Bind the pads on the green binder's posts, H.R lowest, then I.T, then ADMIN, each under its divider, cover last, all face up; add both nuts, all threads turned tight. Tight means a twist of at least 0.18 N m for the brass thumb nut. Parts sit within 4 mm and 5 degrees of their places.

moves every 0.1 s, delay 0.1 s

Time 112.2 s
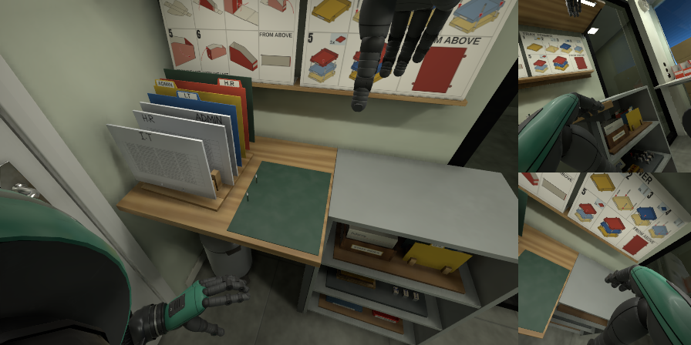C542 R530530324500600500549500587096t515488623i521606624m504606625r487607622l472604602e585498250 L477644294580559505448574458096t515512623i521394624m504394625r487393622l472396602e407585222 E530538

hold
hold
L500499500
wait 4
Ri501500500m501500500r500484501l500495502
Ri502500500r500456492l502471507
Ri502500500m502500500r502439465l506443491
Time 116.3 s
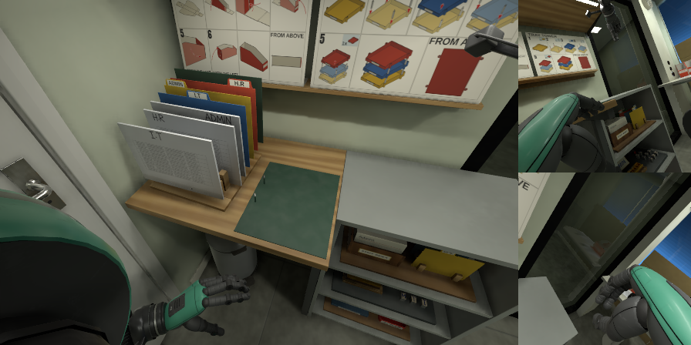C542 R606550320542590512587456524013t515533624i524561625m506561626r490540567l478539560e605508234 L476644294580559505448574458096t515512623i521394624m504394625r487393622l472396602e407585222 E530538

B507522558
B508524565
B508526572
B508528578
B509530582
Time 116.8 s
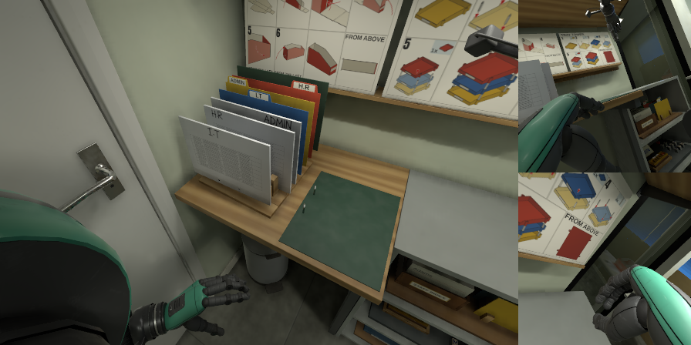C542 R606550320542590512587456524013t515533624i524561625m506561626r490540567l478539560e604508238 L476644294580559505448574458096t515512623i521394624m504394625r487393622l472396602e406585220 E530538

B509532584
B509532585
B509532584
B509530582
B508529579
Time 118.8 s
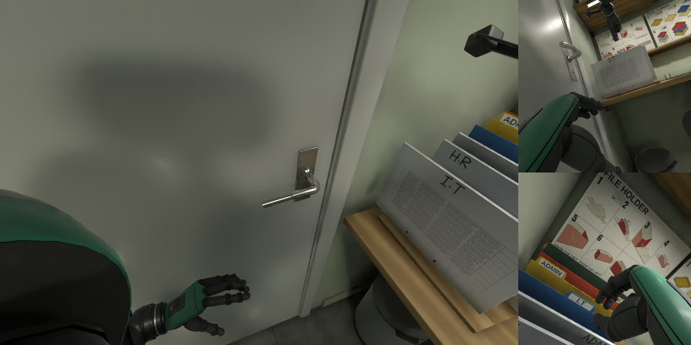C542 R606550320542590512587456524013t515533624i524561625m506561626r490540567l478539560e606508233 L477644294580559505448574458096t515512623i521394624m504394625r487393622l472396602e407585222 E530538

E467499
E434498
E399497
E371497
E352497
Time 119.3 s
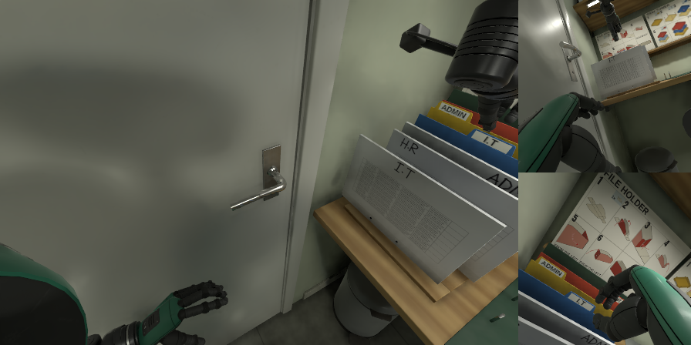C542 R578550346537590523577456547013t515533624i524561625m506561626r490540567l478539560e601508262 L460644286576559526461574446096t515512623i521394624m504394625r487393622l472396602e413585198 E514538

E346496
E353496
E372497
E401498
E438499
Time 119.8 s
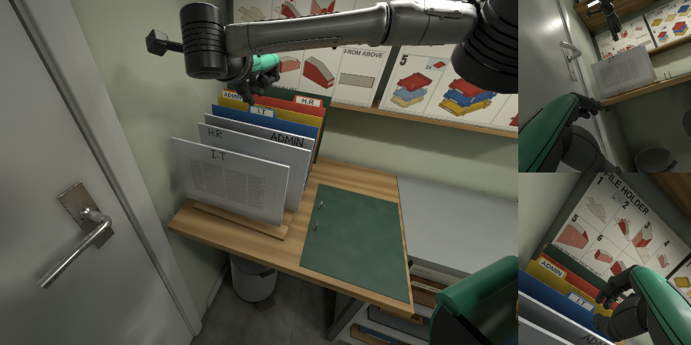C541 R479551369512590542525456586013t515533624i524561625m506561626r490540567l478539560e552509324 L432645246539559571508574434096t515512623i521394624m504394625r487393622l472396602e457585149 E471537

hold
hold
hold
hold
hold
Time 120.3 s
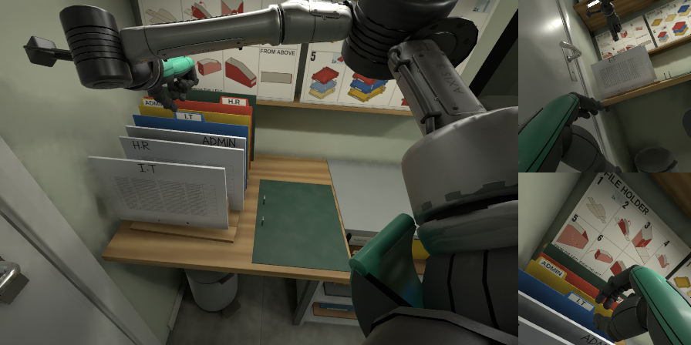C540 R457551365505590543511456589013t515533624i524561625m506561626r490540567l478539560e537509331 L431645236527559576518574436096t515512623i521394624m504394625r487393622l472396602e470586143 E462536

hold
R499515501
R498530501
R497539502500499500500
R496538502
R497535501
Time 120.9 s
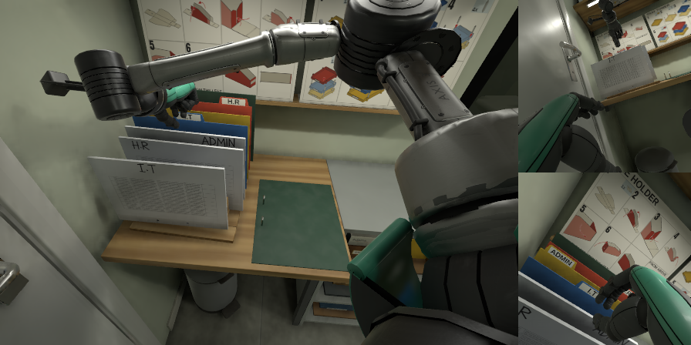C540 R456565365505590543510456589013t515533624i524561625m506561626r490540567l478539560e534514333 L431645236527559576518574436096t515512623i521394624m504394625r487393622l472396602e470586143 E462536

R498532501
R499526501
R500520500
R500515500
R500514500
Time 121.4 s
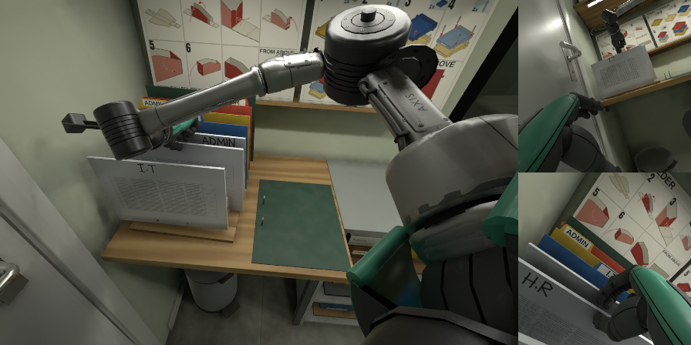C540 R455577365505590543510456589013t515533624i524561625m506561626r490540567l478539560e532519334 L431645236527559576518574436096t515512623i521394624m504394625r487393622l472396602e470586143 E462536

R500509500
hold
hold
Rt500503500i500497500m500497500
Rt500505500i500495500m500495500
Rt500505500i500494500m500494500
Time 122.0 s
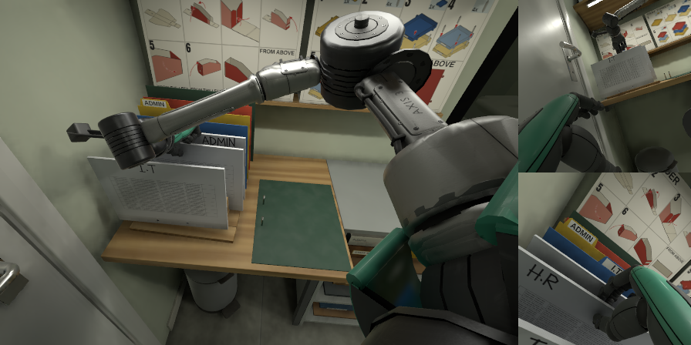C540 R455580365505590543510456589012t515533624i524560626m506560626r490540567l478539560e531521334 L431645236527559576518574436096t515512623i521394624m504394625r487393622l472396602e470586143 E462536

Rt500501500i500494500m500494500
Rt500499500m500499500
Rt501510497i499496498m500496497r500500499l500500499
Rt502520493i498494497m500493496r500500497l501500497
R500500500t503526490i498491496m499490495
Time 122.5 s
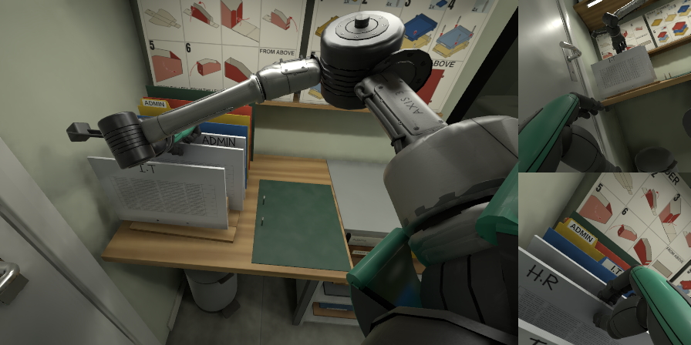C540 R455580365505590543510456589004t515536625i524554626m506555625r490540566l478539559e531521334 L431645236527559576518574436096t515512623i521394624m504394625r487393622l472396602e470586143 E462536

Rt502523491i498490496m499490495r500500497l501501497
Ri498489495m499489494r500500497l501500497
R500498500r500500497l500500498
R500492500499500500500r500500497l500500498
R500486501496500500500
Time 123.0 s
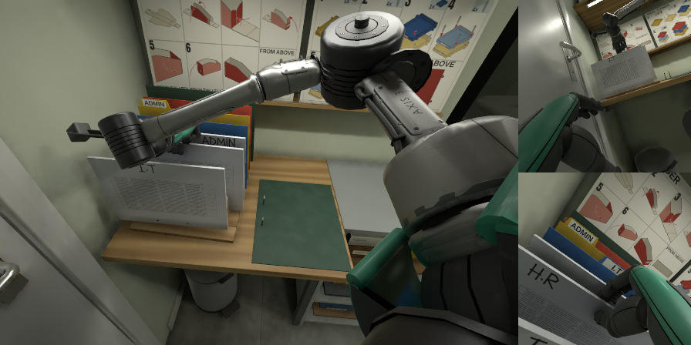C540 R455580365505590543510457590002t515538624i525554625m506555625r490540561l479539555e531521334 L431645236527559576518574436096t515512623i521394624m504394625r487393622l472396602e470586143 E462536

R500483502491500501500t503523491r500501497l500501498
R501483502486500502500
R501484502482500502500
R501485502481499502500i497490496r500501498l500501498
R500485503482499502500
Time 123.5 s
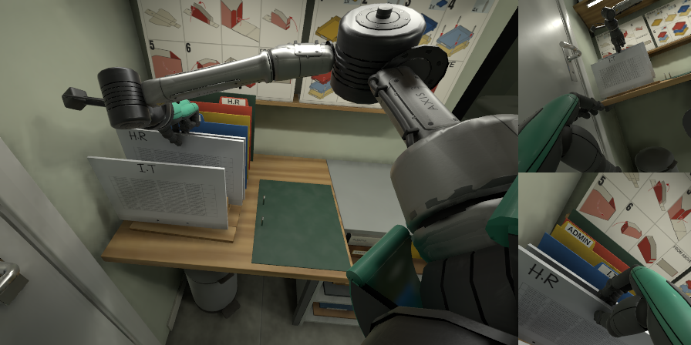C540 R455573365503598522511478597001t515538624i525554625m506554625r490541558l478541552e537518334 L431645236527559576518574436096t515512623i521394624m504394625r487393622l472396602e470586143 E462536

R500484502484500502500
R500480501488500502500t503523490m499491496r499501499
R500477501492500501500
R500483500
R500493499
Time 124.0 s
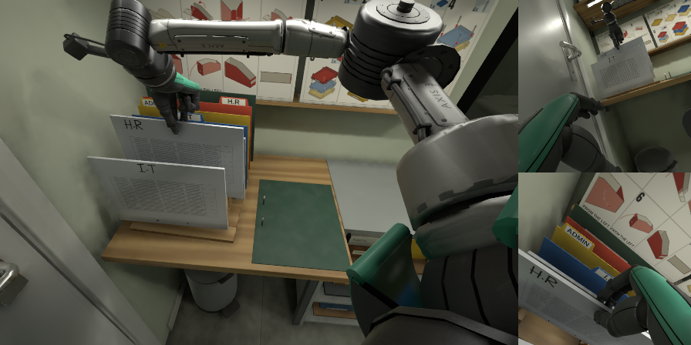C540 R455564366500600500511500599001t515538624i524553625m506553625r490542556l478541551e538516333 L431645235527559576518574436096t515512623i521394624m504394625r487393622l472396602e470586143 E462536

hold
hold
hold
hold
R523498497
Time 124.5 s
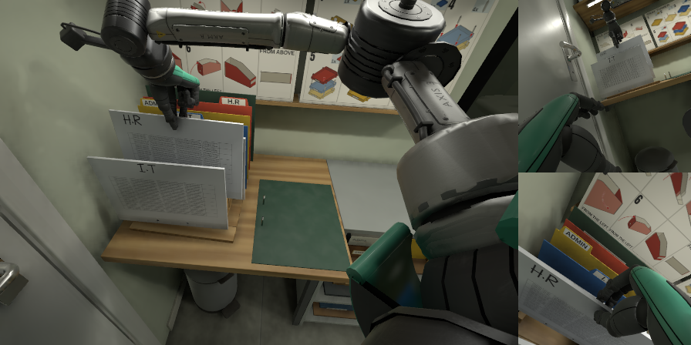C540 R455563366500600500511500599001t515538624i524553625m506553625r490542556l478541551e538516333 L431645235527559576518574436096t515512623i521394624m504394625r487393622l472396602e470586143 E462536

R546499494
R560499493
R561499492
R559499492
R558499492
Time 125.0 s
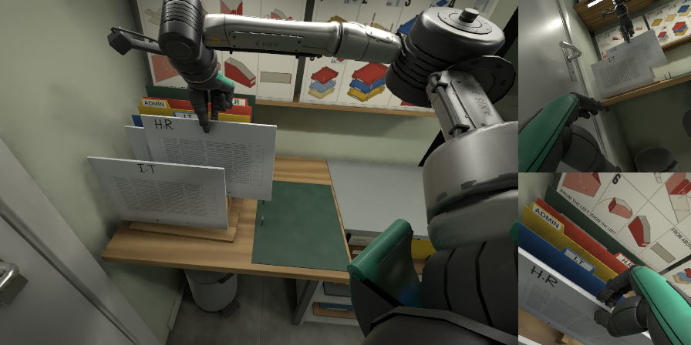C540 R476563363500600501511500599001t516538624i524554625m506553625r490542556l478541551e559519332 L430645235527559576518574436096t515512623i521394624m504394625r487393622l472396602e470586143 E462536

R557499492
R558499493
R559500492
R559499492
R558499492
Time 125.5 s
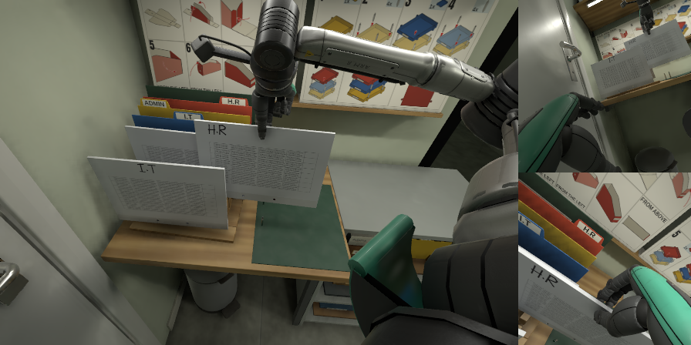C540 R505563359500600500511500599001t516538624i524554625m506553625r490542556l478541551e587529320 L431645235527559576518574436096t515512623i521394624m504394625r487393622l472396602e470586143 E462536

R556500493499500500500
R550500494497501500500t502523490m500492496r500501500e528529462
R543500497495503500500e517524472
R530501501492507501500
R520503505489510502500
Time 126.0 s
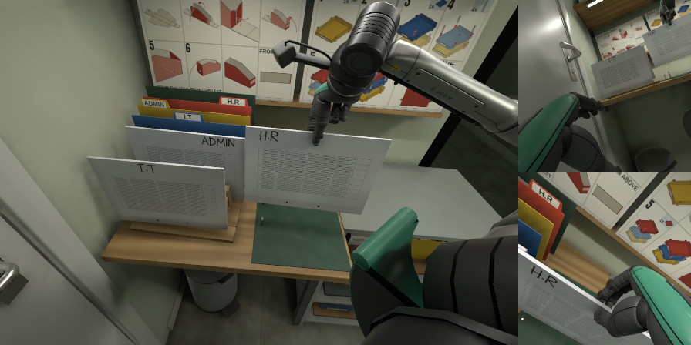C540 R534564356499600496514504599001t515538624i524554625m506554625r490543556l478541551e604545300 L430645236527559576518574436096t515512623i521394624m504394625r487393622l472396602e470586144 E462536

R511503507487512503500
R507503507487513503500
R506504506488515504500
R506505505489516504500
R505505505489516504500
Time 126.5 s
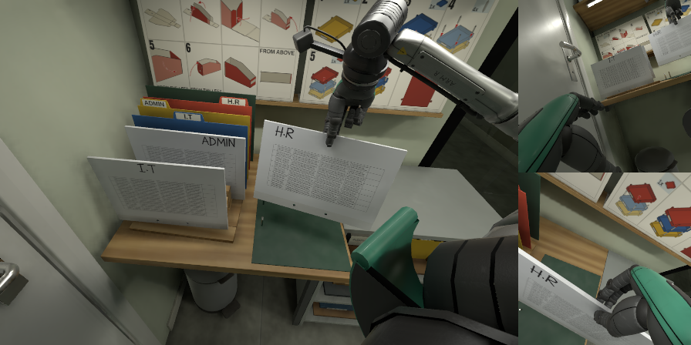C540 R539566358491597478533524591001t515538624i524554625m506554625r490543556l478541551e603543302 L431645235527559576518574436096t515512623i521394624m504394625r487393622l472396602e470586143 E462536

R505506504490516505500
R505507503490516506500
R506507503490516506500
R506507503491516507500
R506508502492516507500
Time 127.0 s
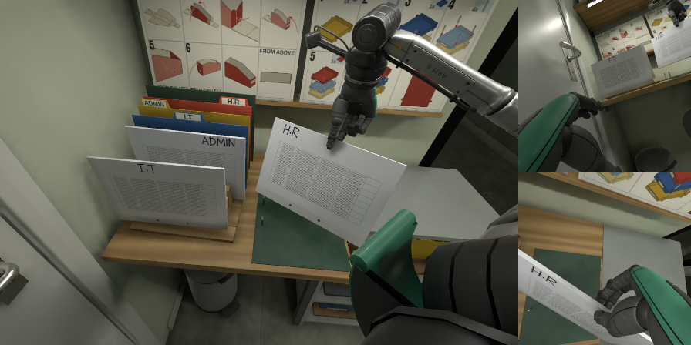C540 R541570360472589465555545570001t515538624i524553625m506554625r490543556l478541551e602541304 L431645236527559576518574436096t515512623i521394624m504394625r487393622l472396602e470586143 E462536

R506509501492517508500
R506509501492516508500
R506509501493516509500e504509492
R506509500493516509500e504510492
R505510500494517510500
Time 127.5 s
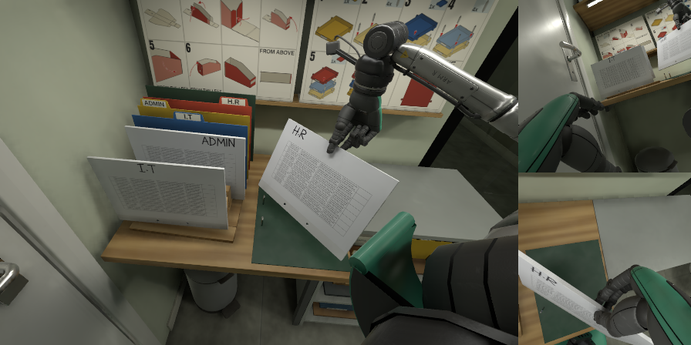C540 R544574361449579465564562545001t515538624i524553625m506553624r490543556l478541551e604545301 L430645236527559576518574436096t515512623i521394624m504394625r487393622l472396602e470586143 E462536

R505511500494516510500m499493497
R506511499495516511500
R506511498495516511500
R506512498496517511500
R505513498497516511500e505517481
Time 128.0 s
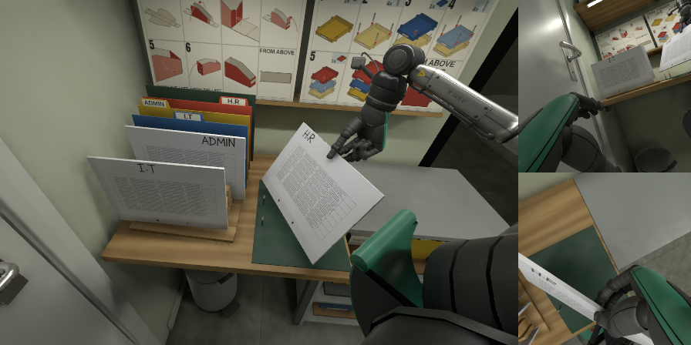C540 R545580361427565477561576520001t515537624i524553625m506554625r490543556l478541551e607549293 L431645235527559576518574436096t515512623i521394624m504394625r487393622l472396602e470586143 E462536

R505513498498516511500
R504513497498515512500
R505516497498514513500
R506518497498513515500
R506520497499511516500
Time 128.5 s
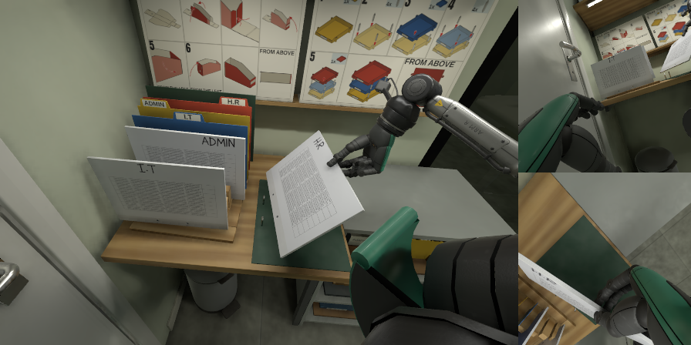C540 R547587361412547497547588502001t515537624i524553625m506554625r490543556l478541551e609558282 L430645236527559576518574436096t515512623i521394624m504394625r487393622l472396602e470586143 E462536

R506523497500509518500e498523473
R506525497501506519500e495525475
R506526497501503520500t502525489
R506527497501501520500e496514485
R506528497502500520500e498507491
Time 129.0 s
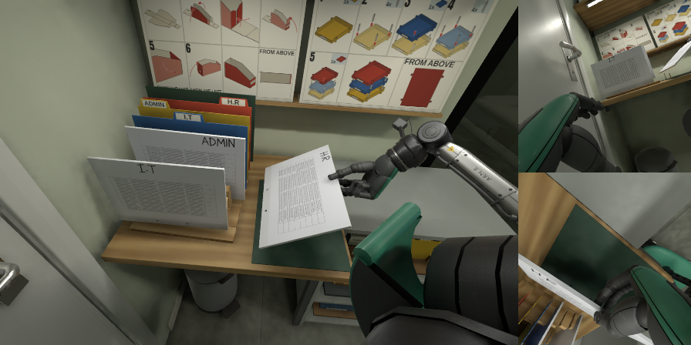C540 R550599359402517508517599498001t515537624i524553625m506554625r490543556l478541551e607568271 L430645236527559576518574436096t515512623i521394624m504394625r487393622l472396602e470586144 E462536

R506528497502500520500e497507495
R505526497502500519500e495510499
R503517498501500513500e496508501
R501506499e499502500
hold
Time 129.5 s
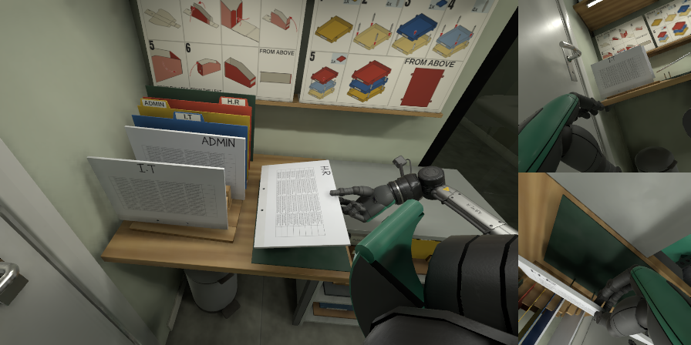C540 R552610358401489508489599501001t515537624i524553625m506554625r490543556l478541551e606571270 L430645235527559576518574436096t515512623i521394624m504394625r487393622l472396602e470586143 E462536

hold
hold
R500499500500500501500
R500502500
R500508500
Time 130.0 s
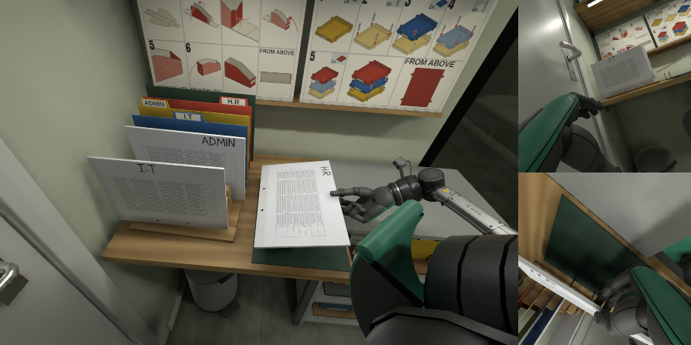C540 R552610358401489508489599501001t515537624i524553625m506554625r490543556l478541551e606571270 L430645236527559576518574436096t515512623i521394624m504394625r487393622l472396602e470586143 E462536

R501511500
R501511501500500500500
R500508501m500493498
R499506500
R499505499
